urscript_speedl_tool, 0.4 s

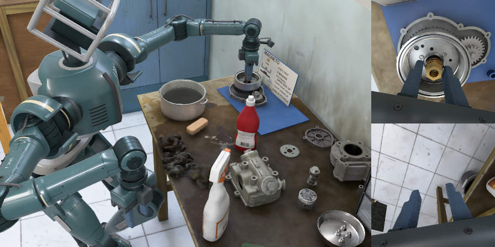R -119 823 686, 1 100 -1, 61 0 80, 40. L 260 905 1498, 0 100 -1, 6 -1 -100, 31. Base. Camera 1001, 0 61 79, 100 0 0

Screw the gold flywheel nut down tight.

speedl(in_tool([0.000, 0.000, 0.000, 0.00, 0.00, 0.00]), a=5) # right
rq_move(163) # right
speedl(in_tool([0.000, 0.000, 0.000, 0.00, 0.00, -1.78]), a=5) # left
rq_move(184) # left
set_base([0.000, 0.000, 0.000])
